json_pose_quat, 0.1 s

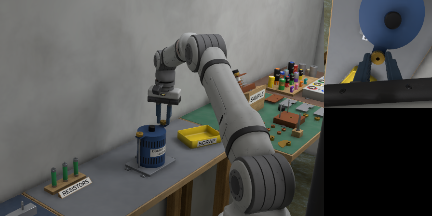R 540 -525 952, 0 -1 -100, 98 21 0, 24. Camera -109 852 1603, 40 -84 -37, -90 -44 4
{"arm": {"position": [0.540, -0.525, 0.952], "rotation": [0.001, 0.628, 0.778, -0.003], "gripper": 0.024}}

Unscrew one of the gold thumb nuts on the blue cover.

{"arm": {"position": [0.541, -0.524, 0.954], "rotation": [0.002, 0.506, 0.862, -0.003], "gripper": 0.016}}
